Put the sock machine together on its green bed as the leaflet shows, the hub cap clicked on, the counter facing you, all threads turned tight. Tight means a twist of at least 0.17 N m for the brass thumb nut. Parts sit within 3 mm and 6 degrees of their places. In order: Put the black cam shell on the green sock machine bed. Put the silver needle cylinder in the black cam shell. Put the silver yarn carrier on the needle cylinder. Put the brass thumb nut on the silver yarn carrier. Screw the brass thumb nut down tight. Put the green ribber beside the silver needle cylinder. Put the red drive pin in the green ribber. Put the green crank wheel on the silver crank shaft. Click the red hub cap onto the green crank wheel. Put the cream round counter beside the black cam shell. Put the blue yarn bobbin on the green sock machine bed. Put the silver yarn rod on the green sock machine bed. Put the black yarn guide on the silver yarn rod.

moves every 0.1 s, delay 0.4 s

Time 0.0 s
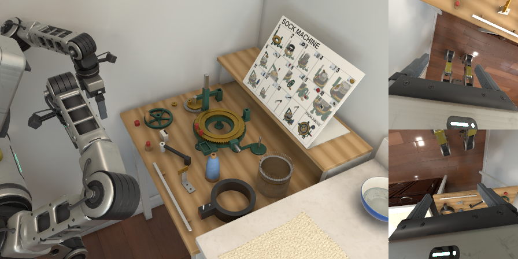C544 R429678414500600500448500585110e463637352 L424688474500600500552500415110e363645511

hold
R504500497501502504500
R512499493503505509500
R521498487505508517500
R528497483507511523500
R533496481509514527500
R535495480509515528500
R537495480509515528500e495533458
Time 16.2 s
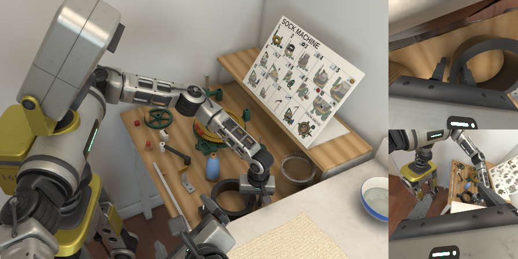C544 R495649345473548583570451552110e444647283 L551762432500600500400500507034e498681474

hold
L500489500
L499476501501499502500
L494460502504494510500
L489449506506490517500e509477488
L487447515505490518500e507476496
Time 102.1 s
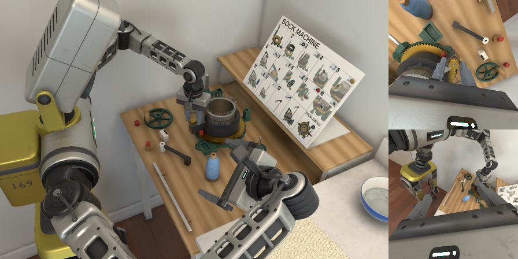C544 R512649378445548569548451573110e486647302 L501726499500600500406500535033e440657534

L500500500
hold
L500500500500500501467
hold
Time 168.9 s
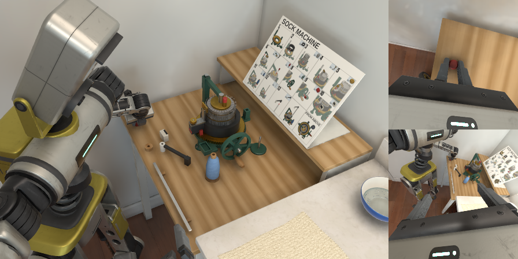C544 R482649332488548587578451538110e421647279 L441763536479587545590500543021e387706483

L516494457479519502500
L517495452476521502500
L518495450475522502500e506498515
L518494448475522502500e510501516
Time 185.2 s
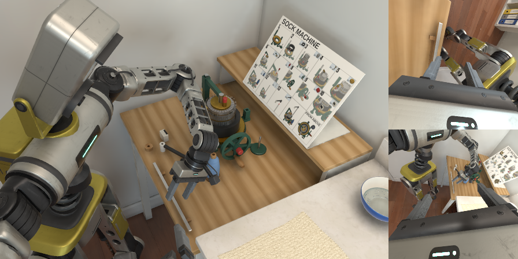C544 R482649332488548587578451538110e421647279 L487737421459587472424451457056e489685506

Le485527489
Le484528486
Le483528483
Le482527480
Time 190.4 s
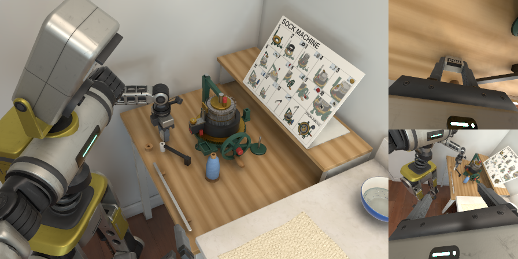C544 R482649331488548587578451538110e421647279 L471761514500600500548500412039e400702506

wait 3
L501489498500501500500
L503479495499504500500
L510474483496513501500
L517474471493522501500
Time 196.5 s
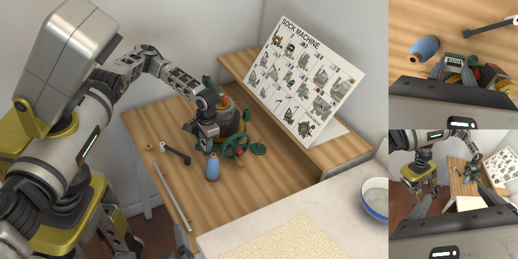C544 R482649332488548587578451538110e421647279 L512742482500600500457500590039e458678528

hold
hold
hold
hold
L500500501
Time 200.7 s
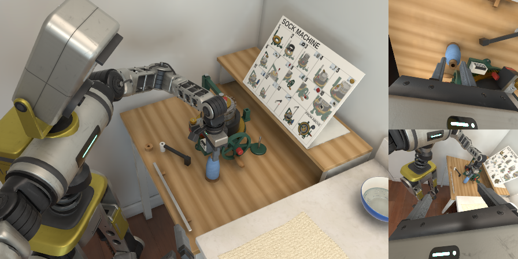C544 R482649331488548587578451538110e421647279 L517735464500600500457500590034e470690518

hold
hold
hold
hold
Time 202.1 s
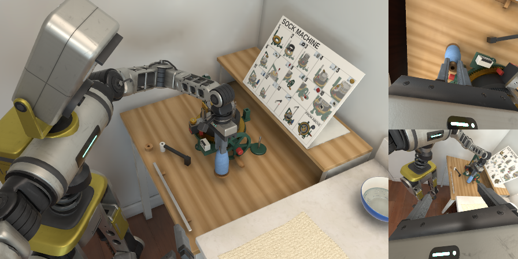C544 R482649332488548587578451538110e421647279 L526726463504599486448514584019e472689518

L545489529507479505500
L540492538512478506500
L533495544516478508500
L525497540515482508500
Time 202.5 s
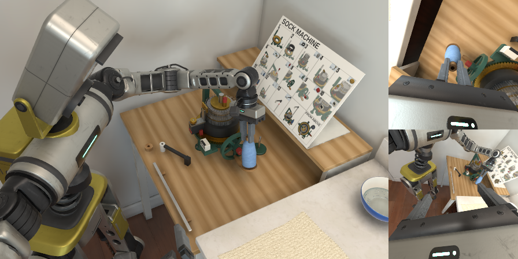C544 R482649332488548587578451538110e421647279 L549717466509595471429526565019e480689512

L518500531512487506500
L510506519508492503500
L503511508
L500509503
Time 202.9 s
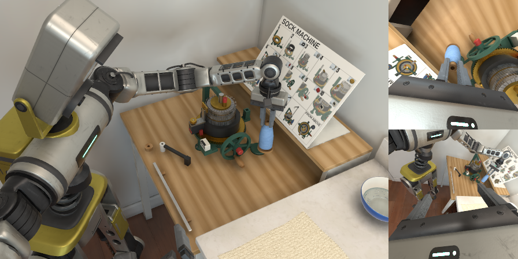C544 R482649332488548587578451538110e421647279 L565714483504599491410508542019e494682502

hold
hold
hold
hold
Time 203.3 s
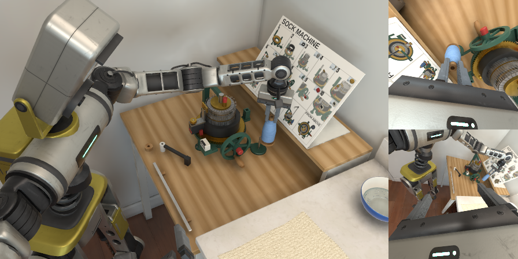C544 R482649332488548587578451538110e421647279 L569717489501600500406501534019e499678497

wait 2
L495500508
L490501516
L488502518
L490502515
L494503509
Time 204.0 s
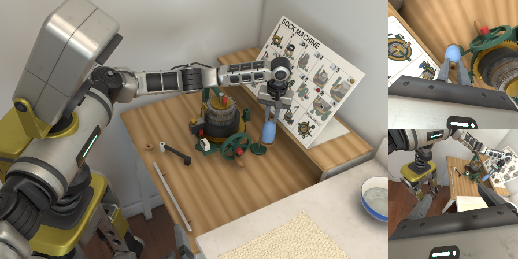C544 R482649331488548587578451538110e421647279 L569718489501600500406501534019e499679497

L498504503
L500504500
L500504499
hold
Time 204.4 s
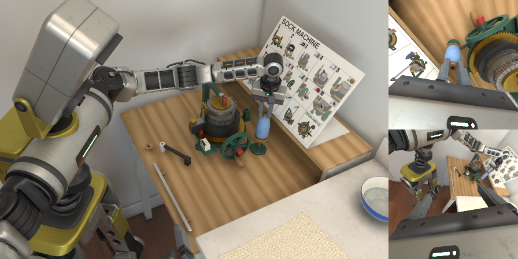C544 R482649332488548587578451538110e421647279 L565719497501600500406501534019e494680503

hold
L500500500
hold
L500501500
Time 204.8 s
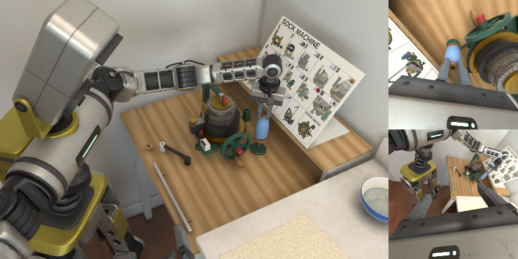C544 R482649332488548587578451538110e421647279 L564721497501600500406501534019e494680503

L500507500
L500514500
L500518500
L500519500
L500519500
L500518500
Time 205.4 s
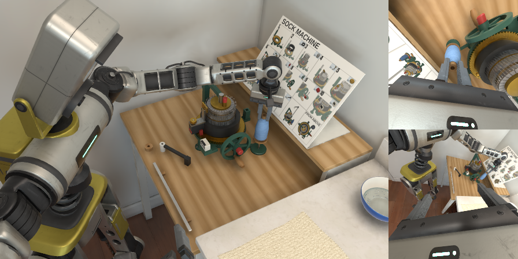C544 R482649332488548587578451538110e421647279 L564723497501600500406501534019e494681503

L500515500
L500510500
L500504500
L499501500
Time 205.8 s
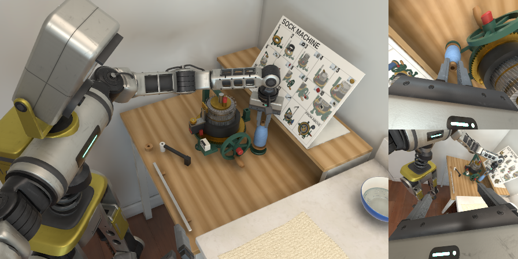C544 R482649332488548587578451538110e421647279 L565731497501600500406501534019e493684502

hold
hold
L500501500499500501512
hold
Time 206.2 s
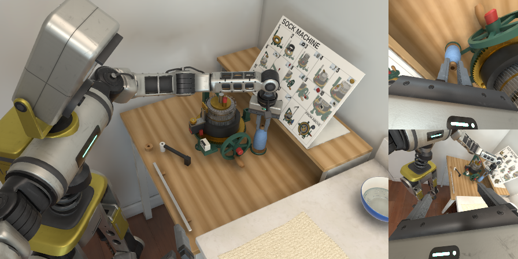C544 R482649331488548587578451538110e421647279 L565735497501600500406501534019e492685502

L500501500
hold
hold
hold
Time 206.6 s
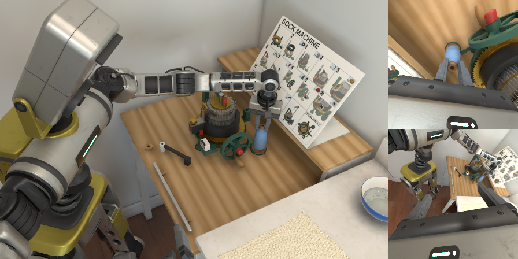C544 R482649331488548587578451538110e421647279 L565735497500600499406501534031e492685502

L500489500
L500478499
L498473495499498500500
L495473488497496501500
L489472474492492502500
L484471461488488502495e495499506
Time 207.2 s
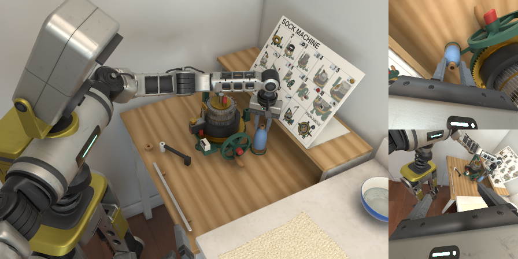C544 R482649332488548587578451538110e421647279 L564734497500600499406500534031e493685502

L479473454488489503500e493494511
L476476451489492503500e492488515
L473480450490495504500e493491512
L471483450491497504500e495496507
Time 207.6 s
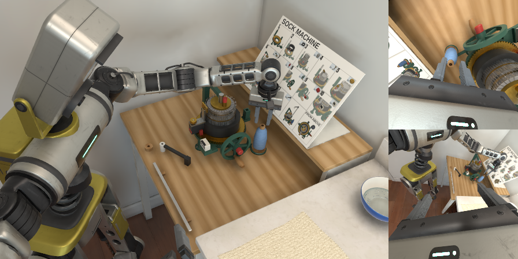C544 R482649332488548587578451538110e421647279 L562721491499600493404501527031e493683503

L470487450493499504500e497497504
L467490451495500504500
L465492453497500505500e503502496
L463495454499499506500e506500494
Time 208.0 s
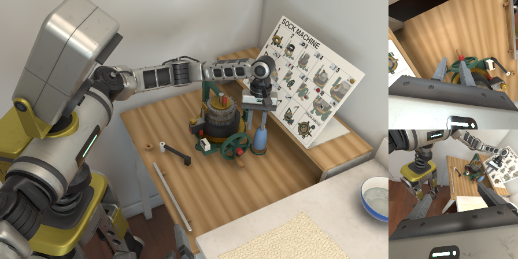C544 R482649332488548587578451538110e421647279 L551711470497597478401500515031e489680509

L461498456502498507500e509500491
L458502459504498508500e512497488
L456506463508496509500e514496486
L454509467511493511500e517494481
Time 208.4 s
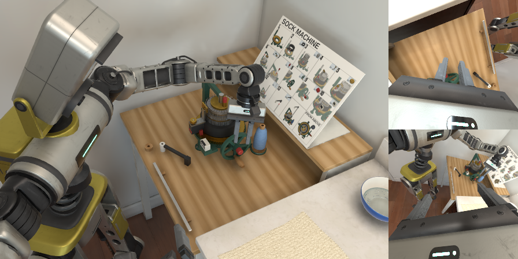C544 R482649332488548587578451538110e421647279 L537706450492595471401496514026e489679509

L453514473515490512500e518493479
L453519480519489512500e519493475
L454524488522487512500e517493477
L458528496524486512500e515495476
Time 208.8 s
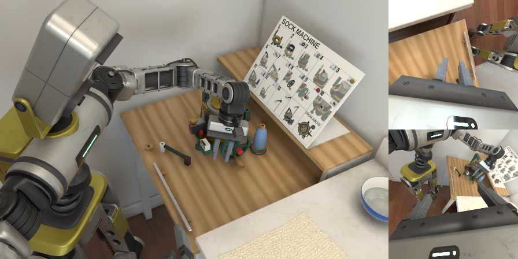C544 R482649332488548587578451538110e421647279 L518706432483596478402484508026e494678504

L463534505527487510500e513497476
L469539512528489506500e511500475
L477542518528493502500e509503475
L484545523527497498500e508504472
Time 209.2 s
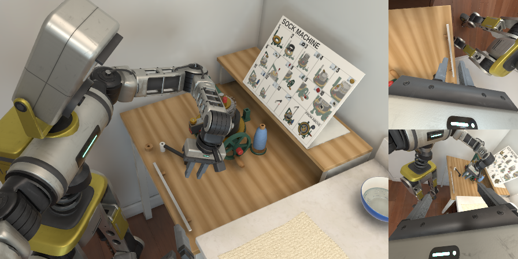C544 R482649331488548587578451538110e421647279 L497715424468595501406469485026e502675493

L492544524525502494500e506508471
L498540523521505493500e506505469
L500531518516504494500e504504475
L501520512510503495500
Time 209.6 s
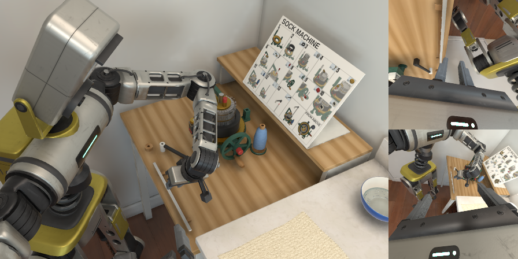C544 R482649332488548587578451538110e421647279 L484731429457584533414473457026e507675482

L499510506505502498500
L500503502
hold
hold
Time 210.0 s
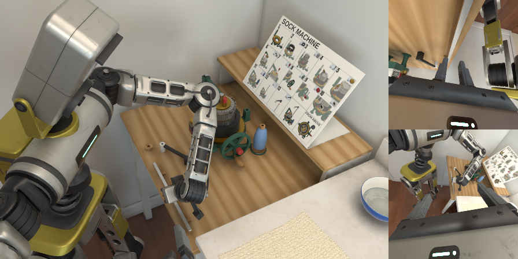C544 R482649331488548587578451538110e421647279 L482749438467573560411496455026e509678470

hold
L498507503
L497515506
L497517507
L497515506
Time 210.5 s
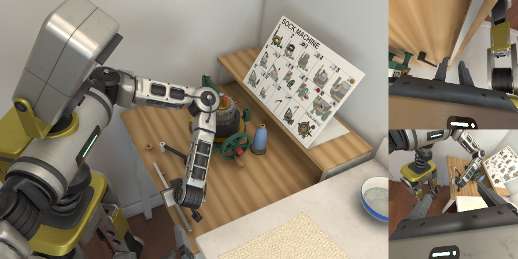C544 R482649332488548587578451538110e421647279 L482751440469570564410500457026e508679468

L497514505
L498512505
L499507503
hold
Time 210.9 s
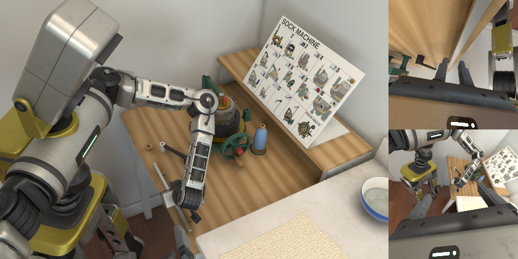C544 R482649332488548587578451538110e421647279 L481756442469570564410500457026e507682469

hold
L500500499500501500474
hold
L500500500
